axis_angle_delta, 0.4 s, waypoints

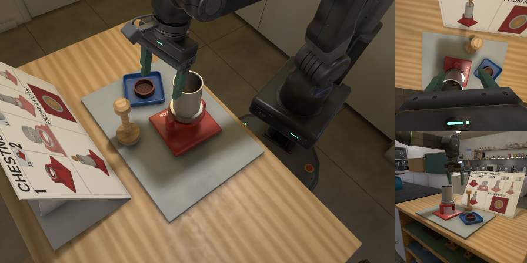R 523 -215 211, 20 -1 -98, -1 -100 1, 80. Camera 823 82 700, -44 -28 -85, -63 78 7

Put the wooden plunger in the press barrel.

position: 8.3 -5.6 -3.0; rotation: -0.01 -0.98 -0.19 21.5
